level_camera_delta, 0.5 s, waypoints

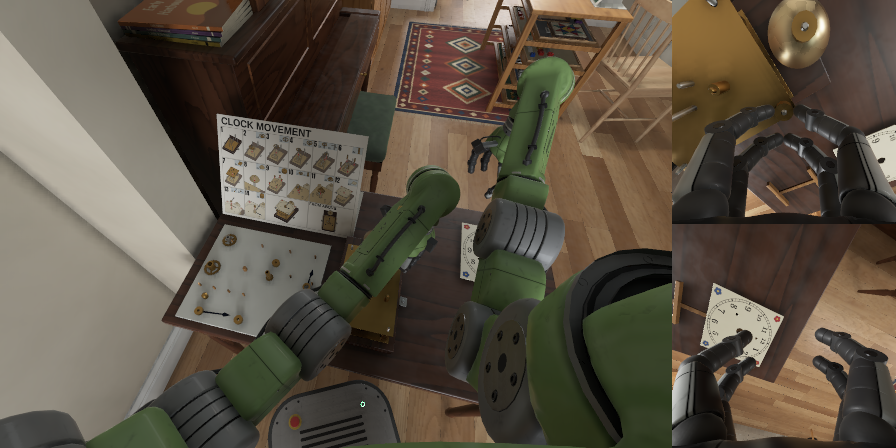R 381 547 511, 0 100 0, -21 0 98, 69, tips 18 -43 146, 18 43 147, -18 43 147, -18 -43 147. L 165 636 332, 0 100 0, 72 0 69, 20, tips 20 17 145, 18 -19 147, -18 -8 145, -18 7 145. Base. Camera 751, 0 82 57, 100 0 0

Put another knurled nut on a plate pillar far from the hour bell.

R500501501500500500499i500500500m500500500r500500500 L500486500500499500509t498505501i500496500m500486502r500514501 B500500501
